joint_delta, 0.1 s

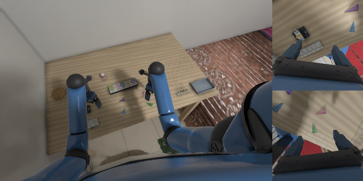R joints 3 10 105 0 -114 134, 505 -237 130, 2 0 -100, 68 -73 1, 94. L joints -11 15 102 0 -114 156, 526 127 147, 3 -2 -100, -59 -81 -1, 94. Torso joints 741. Camera 122 -20 853, 50 -15 -85, -29 -96 0

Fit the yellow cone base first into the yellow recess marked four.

R481507489515524535494
